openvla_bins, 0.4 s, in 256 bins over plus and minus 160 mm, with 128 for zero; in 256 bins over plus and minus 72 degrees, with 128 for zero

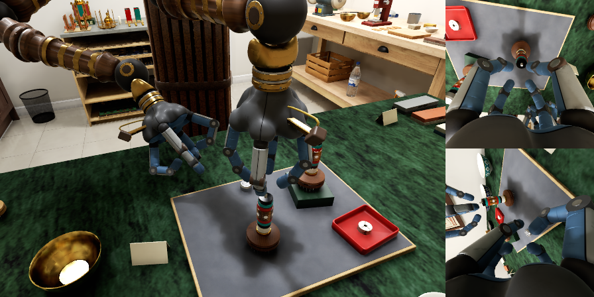R -58 44 672, 59 80 -12, 15 4 99, 15, tips 0 0 178, 35 0 132, 0 34 132, -34 0 132. L 80 53 538, 3 84 54, -32 52 -79, 45, tips 0 32 179, 32 0 179, 0 -32 179, -32 0 179. Base. Camera 527, -3 -83 -55

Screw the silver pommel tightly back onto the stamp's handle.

128 128 128 128 128 128 19 128 128 128 128 128 128 128 128 128 128 128 128 117 81 193 128 134 132 59 128 128 128 128 128 128 128 128 128 128 128 128 128 128 128
